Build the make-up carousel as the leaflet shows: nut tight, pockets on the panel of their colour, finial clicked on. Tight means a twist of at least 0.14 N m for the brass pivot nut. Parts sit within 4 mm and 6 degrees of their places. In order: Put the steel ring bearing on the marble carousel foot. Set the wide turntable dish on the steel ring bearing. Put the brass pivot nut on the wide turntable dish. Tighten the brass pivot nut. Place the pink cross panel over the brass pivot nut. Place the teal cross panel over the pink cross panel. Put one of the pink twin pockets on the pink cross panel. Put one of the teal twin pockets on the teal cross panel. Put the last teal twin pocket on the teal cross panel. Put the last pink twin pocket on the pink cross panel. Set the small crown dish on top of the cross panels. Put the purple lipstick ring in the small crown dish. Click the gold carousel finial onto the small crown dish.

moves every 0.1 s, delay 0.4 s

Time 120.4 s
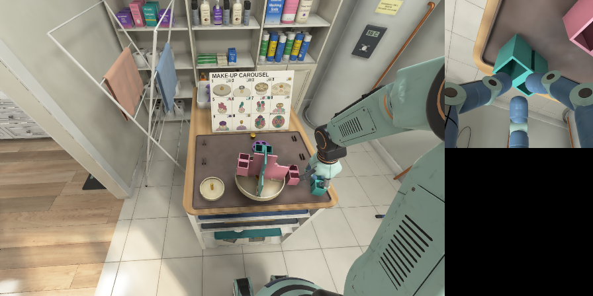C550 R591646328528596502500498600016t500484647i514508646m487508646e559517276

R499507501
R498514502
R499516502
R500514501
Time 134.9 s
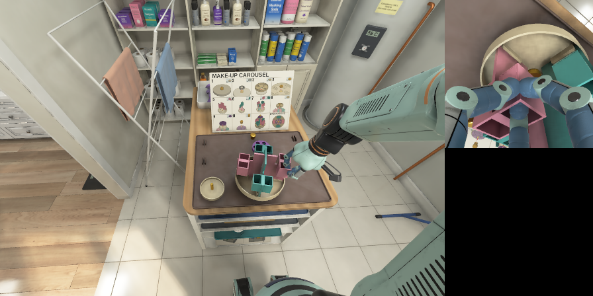C550 R559632330482598512403484484000t500493646i506504646m492505646e556511261

hold
hold
Rt499513493i484490489m518489488
Rt500505498i494497497m506496497
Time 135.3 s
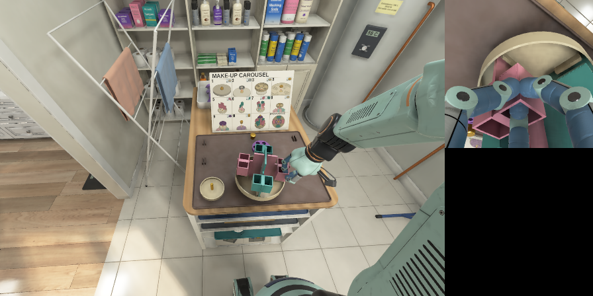C550 R559637330482598512403484484000t500493646i506504646m492505646e556512264

Rt500499500i501501500m499500500
Rt500497500i503502500m497502500
Rt500495499i504502499m496502499
Rt500492500i506503500m494503500
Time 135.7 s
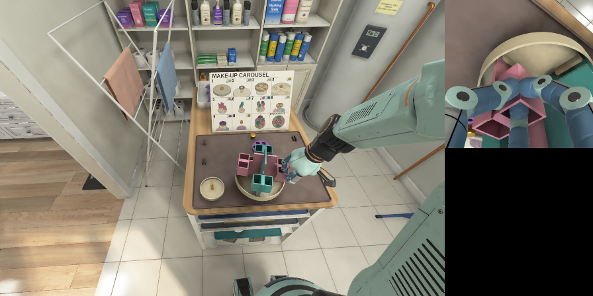C550 R559637330482598512403485484001t500493646i507504646m491505646e556512264

Rm494504500
Rm498501501
R500499500t500499500
R500489499
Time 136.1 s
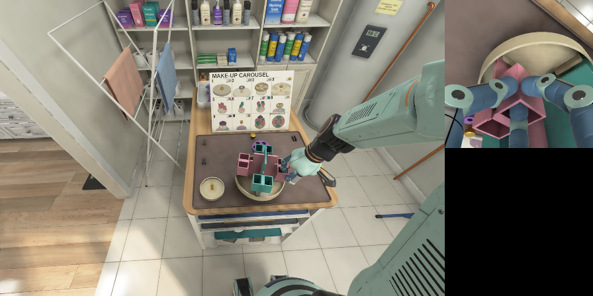C550 R559637330482598512403485484010t500488646i511506646m488507646e556512264

R499477499
R492466500502500499500
R484460500504499499500t500497500i503502500m498502500
R473466500507498498500
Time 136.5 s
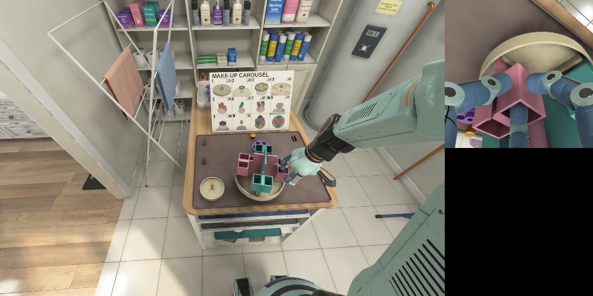C550 R559635329482598512403484484017t500484646i514508646m485508647e556511263

R465476500511497497500t500494500i505503500m495503500
R462484500512495496500t500493500i507504500m493504500
R462489500512493496500i505503500m495503500
R462493500511490496500t500490500i509505500m491505500
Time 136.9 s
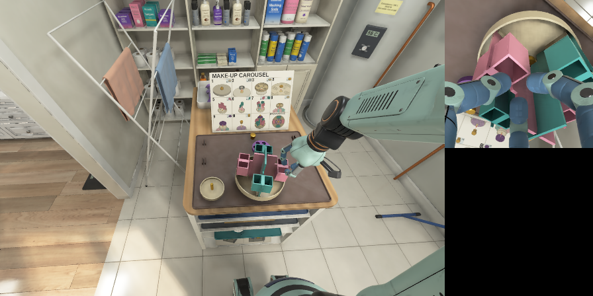C550 R552620330485597519402488482021t500482646i516509646m484509647e553508248

R462496500510489496500t500494500i505503500m495503500
R462500500507488495500t500488500i510506500m489506500
R463503501504486495500t500495500i505503500m495503500
R462506501503485495500t500488500i512506500m488506500
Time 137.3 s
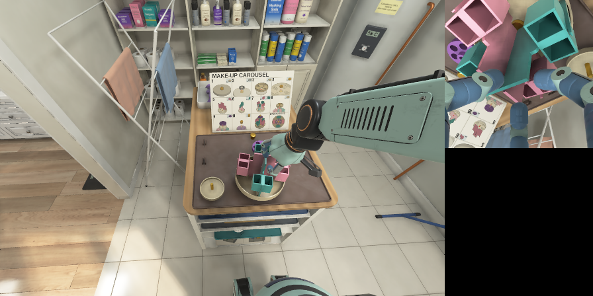C550 R538615330488594533404498472033t500475646i521513646m479513647e553506239

R463509501502485494500t500495500i505503500m495503500
R464512501501484494500t500487500i512507500m488507500
R465515501499485494500t500495500i504503500m496503500
R468518501496487494500t500486500i513507500m488507500
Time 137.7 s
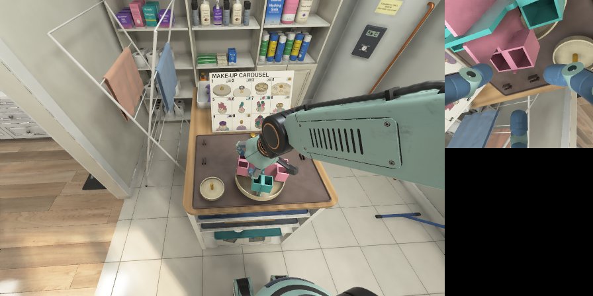C550 R519615330489591540413510452056t500464647i531518646m469518647e554507241

R469521501492488494500t500496500i505502500m496502500
R473524502489489494500t500486500i513507500m487507500
R476527503486491494500t500496500i504503500m495503500
R480530502485493495500t500488500i511507500m489507500
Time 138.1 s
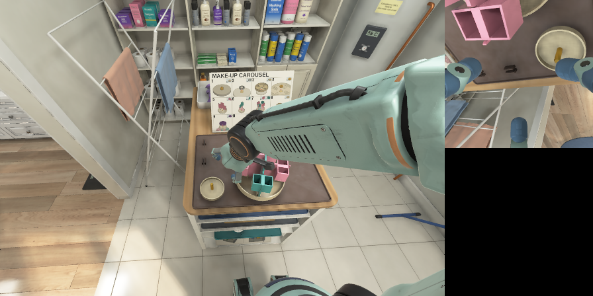C550 R504622331490593535427517434077t500453647i540523647m460524647e548508252

R483534502484494495500
R488536502487496496500
R491538502490498497500
R496532501494499499500i501500500
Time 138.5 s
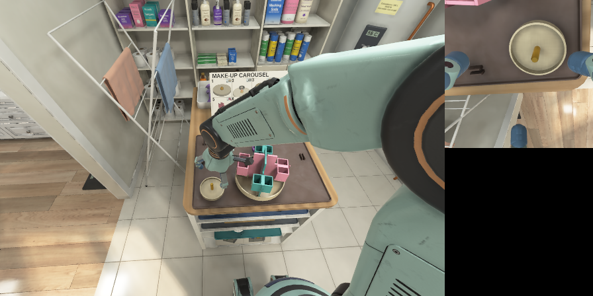C550 R494632331495598518438511423098t500443647i549528647m451529647e539513264

R499523500
R500512499
hold
hold
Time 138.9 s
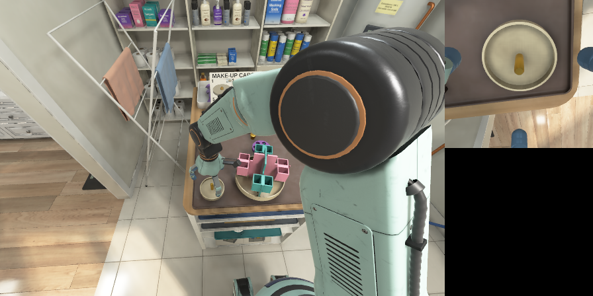C550 R490649331500600499442499418113t500436647i556533647m444533647e527525282

hold
R500508501500498500500
R500517501500497499500
R500521500500498499500
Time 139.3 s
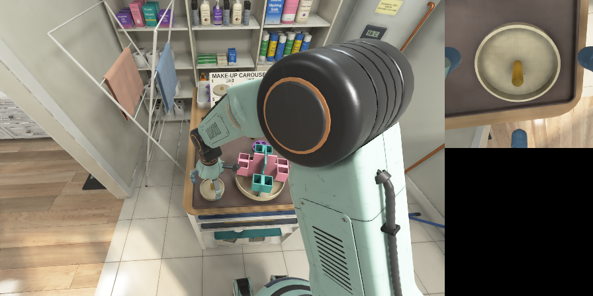C550 R489652331500600499442499418113t500436647i556532647m444533647e525526284

R500521500
R500518500
R500513500
R500506500
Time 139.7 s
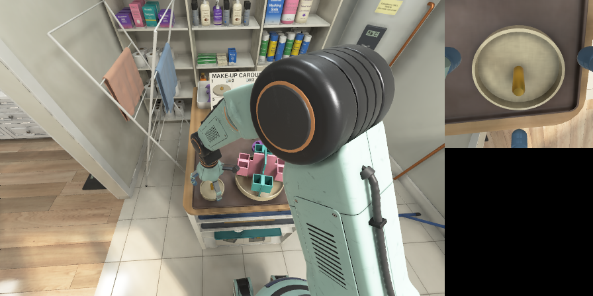C550 R489658331501600499445499417113t500436647i556532647m444533647e523529287

hold
R500500500
Rt500512500i490494500m509494500
hold
